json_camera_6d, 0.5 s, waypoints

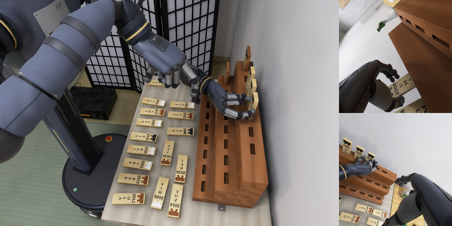R 2 -71 563, 4 66 75, 93 24 -27, 96, tips 15 -12 123, 24 105 124, 6 106 125, -10 40 67, -21 39 59. L 248 -22 724, 99 10 -13, 16 -75 64, 42, tips 14 -18 124, 24 -75 126, 6 -75 126, -10 -42 56, -22 -42 51. Base. Camera 1585, -5 -65 -76
{"right": {"position": [0.002, -0.071, 0.563], "rotation": [0.360, -0.715, 0.600, 0.932, 0.244, -0.268], "gripper": 0.096, "thumb": [0.015, -0.012, 0.123], "index": [0.024, 0.105, 0.124], "middle": [0.006, 0.106, 0.125], "ring": [-0.010, 0.040, 0.067], "little": [-0.021, 0.039, 0.059]}, "left": {"position": [0.248, -0.022, 0.724], "rotation": [0.037, 0.655, 0.755, 0.163, -0.749, 0.642], "gripper": 0.042, "thumb": [0.014, -0.018, 0.124], "index": [0.024, -0.075, 0.126], "middle": [0.006, -0.075, 0.126], "ring": [-0.010, -0.042, 0.056], "little": [-0.022, -0.042, 0.051]}, "base": [0.000, 0.000, 0.000]}

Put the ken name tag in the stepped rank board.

{"right": {"position": [0.002, -0.071, 0.563], "rotation": [0.360, -0.716, 0.598, 0.932, 0.244, -0.268], "gripper": 0.096, "thumb": [0.015, -0.012, 0.123], "index": [0.024, 0.105, 0.124], "middle": [0.005, 0.106, 0.125], "ring": [-0.010, 0.040, 0.066], "little": [-0.021, 0.039, 0.059]}, "left": {"position": [0.155, -0.013, 0.782], "rotation": [-0.521, 0.517, 0.679, 0.128, -0.739, 0.661], "gripper": 0.045, "thumb": [0.015, -0.017, 0.124], "index": [0.024, -0.076, 0.125], "middle": [0.006, -0.076, 0.126], "ring": [-0.010, -0.040, 0.065], "little": [-0.021, -0.039, 0.059]}, "base": [0.000, 0.000, 0.000]}
